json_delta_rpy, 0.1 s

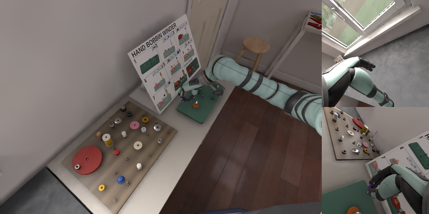R 239 -582 74, 1 0 -100, 98 -19 1, 10, tips 13 28 104, 20 50 106, 5 50 105. L 537 159 319, 0 0 -100, -100 0 0, 81, tips 13 10 103, 18 -89 104, 3 -90 105. Base. Camera 402 -136 612, -7 -60 -79, -100 8 3

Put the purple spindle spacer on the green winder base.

{"right": {"position": {"x": -19.0, "y": -10.1, "z": -0.2}, "rotation": {"roll": -0.3, "pitch": -0.1, "yaw": -1.7}, "grip": 0.00}}
